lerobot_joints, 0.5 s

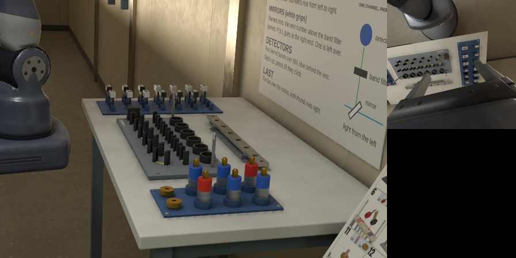R joints -21 -1 85 0 97 21, 338 107 337, 0 0 -100, 0 100 0, 110. Torso joints 484. Base. Camera -167 -1527 505, 40 87 -29, 91 -40 6
{"j1.pos": -20.9, "j2.pos": -1.5, "j3.pos": 85.0, "j4.pos": 0.0, "j5.pos": 96.5, "j6.pos": 20.8, "grip.pos": 100, "t1.pos": 483.7, "forward.pos": 0.0, "left.pos": 0.0, "turn_left.pos": 0.0}

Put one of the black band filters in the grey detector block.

{"j1.pos": -20.9, "j2.pos": -1.5, "j3.pos": 85.0, "j4.pos": 0.0, "j5.pos": 96.5, "j6.pos": 20.9, "grip.pos": 100, "t1.pos": 483.7, "forward.pos": 8.5, "left.pos": -18.1, "turn_left.pos": -8.0}
